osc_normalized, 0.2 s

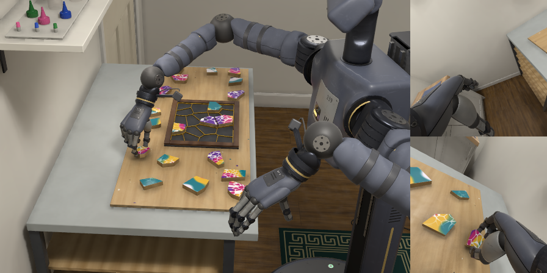R 617 -225 875, 0 0 -100, 65 76 0, 21, tips 15 21 124, 15 71 125, 6 43 72, -10 40 64, -21 39 58. L 422 384 1079, 0 0 -100, -100 0 0, 96, tips 15 12 123, 21 -106 124, 4 -106 125, -13 -107 122, -28 -104 102. Base. Camera 726 1244 1867, -17 -82 -54, -98 20 1

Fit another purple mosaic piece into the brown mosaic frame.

[-0.066, -0.042, 0.091, 0.001, 0.002, -0.047, 0.87, -0.003, 0.009, -0.001, 0.000, -0.015, -0.003, 0.000, 0.000, -0.009, 0.000, 0.000, -0.011, 0.000, 0.000, 0.000, 0.000, 0.000, 0.000, 0.000, 0.000, 0.000, -1.00, 0.000, 0.000, 0.000, 0.000, 0.000, 0.000, 0.000, 0.000, 0.000, 0.000, 0.000, 0.000, 0.000, 0.000, 0.000, 0.000, 0.000, 0.000]
